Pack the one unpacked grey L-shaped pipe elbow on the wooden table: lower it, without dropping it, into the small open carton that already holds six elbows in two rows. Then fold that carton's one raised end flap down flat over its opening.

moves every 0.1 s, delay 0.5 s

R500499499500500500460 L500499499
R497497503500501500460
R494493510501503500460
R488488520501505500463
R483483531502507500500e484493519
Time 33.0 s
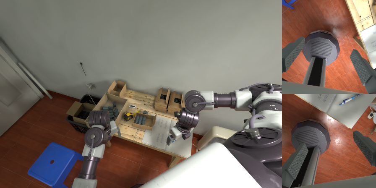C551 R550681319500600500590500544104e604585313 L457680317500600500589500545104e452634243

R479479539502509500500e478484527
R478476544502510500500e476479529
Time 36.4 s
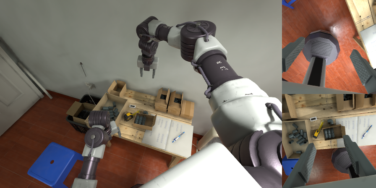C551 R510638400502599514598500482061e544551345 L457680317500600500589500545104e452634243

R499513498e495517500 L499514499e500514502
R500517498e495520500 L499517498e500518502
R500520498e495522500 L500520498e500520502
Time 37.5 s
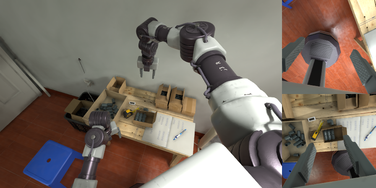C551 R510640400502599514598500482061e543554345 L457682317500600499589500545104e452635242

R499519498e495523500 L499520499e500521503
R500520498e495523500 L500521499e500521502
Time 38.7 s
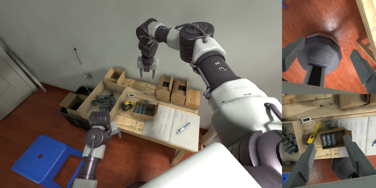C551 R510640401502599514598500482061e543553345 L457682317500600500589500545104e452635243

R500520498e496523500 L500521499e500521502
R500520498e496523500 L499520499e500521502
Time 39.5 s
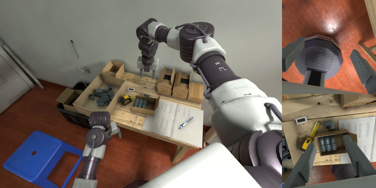C551 R510640401502599514598500482061e543553345 L457682317500600500589500545104e452635243

R500521498e495523500 L500521499e500521501
R500520498e495522500 L499520499e500521501
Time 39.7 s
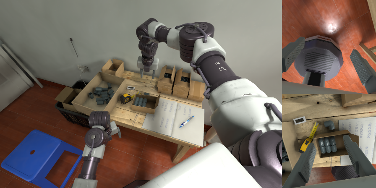C551 R510640401503599514598500482061e543554345 L457682317500600500589500545104e452635243

R499521498e495523500 L500521499e501521501
R499519498e496523500 L500520499e500520502
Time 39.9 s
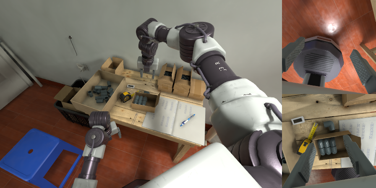C551 R510640401502599514598500482061e543553345 L457682317500600500589500545104e452635243

R500519498e496522500 L500519499e500520502
R501519499e496522500 L499520499e500521502
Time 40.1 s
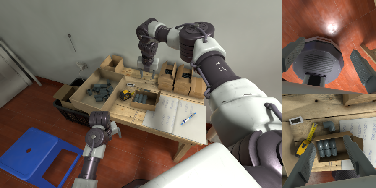C551 R510640401502599514598500482061e543553345 L457682317500600500589500545104e452635243

R500519499e496523500 L499520499e500521502
R499517498e496521500 L500518499e500521502
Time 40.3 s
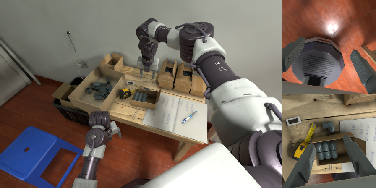C551 R510640401503599514598500482061e543553345 L457682317500600500589500545104e452635243

R500514498e497518500 L500514499e500519502
R500510498e497514500 L500510499e500514502
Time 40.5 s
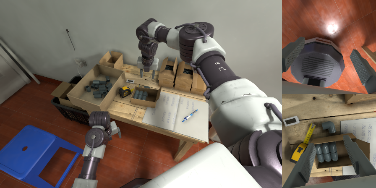C551 R510640401502599514598500482061e543553345 L457682317500600500589500545104e452635243

R500506498e496510500 L500506500e500508502
L500503500
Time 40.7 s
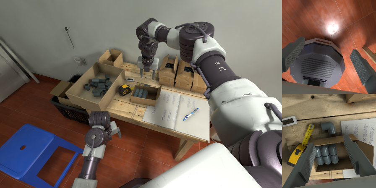C551 R510640401502599514598500482061e543553345 L457682317500600500589500545104e452635243

hold
hold
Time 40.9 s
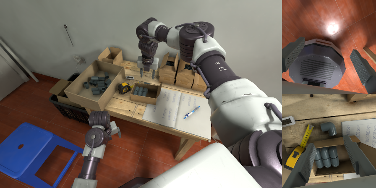C551 R510639401502599514598500482061e543552345 L457681317500600499589500545104e452635243

hold
R500508500
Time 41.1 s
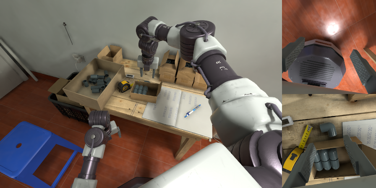C551 R510638401502599514598500482061e543551345 L457680317500600500589500545104e452634243

R500516501
R500527502500501500500
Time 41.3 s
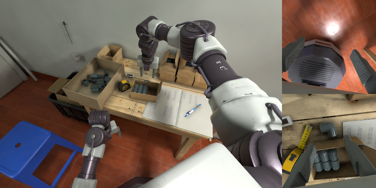C551 R510638401502599514598500482061e543551345 L457680317500600500589500545104e452634243

R500532504
R500533503
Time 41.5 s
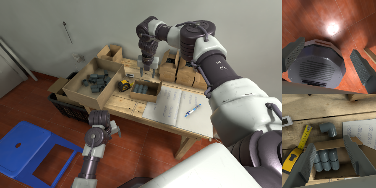C551 R510638401502599514598500482061e543551345 L457680317500600500589500545104e452634243

R501529503
R501522502
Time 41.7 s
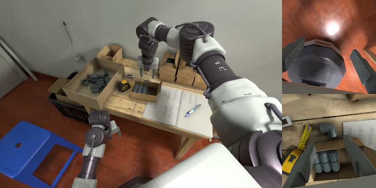C551 R510642401502599514598500482061e542553345 L457680317500600500589500545104e452634243

R500515501
R500507499
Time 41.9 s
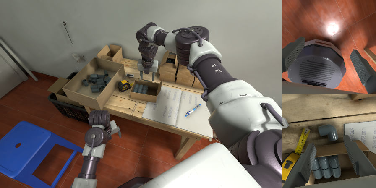C551 R510649402502599513598500481061e539558345 L457680317500600500589500545104e452634243

hold
hold
